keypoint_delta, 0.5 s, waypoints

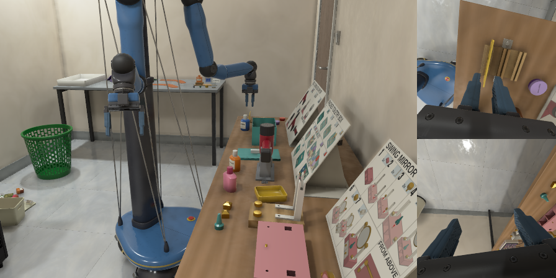R -270 325 1065, 5 90 -43, 99 2 15, 94. L 245 468 2080, 0 100 0, 99 0 -17, 24. Base. Camera 1336, 0 31 95, 100 1 0

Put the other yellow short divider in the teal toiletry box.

R500500500 L502559500499501498499501499 B500500500
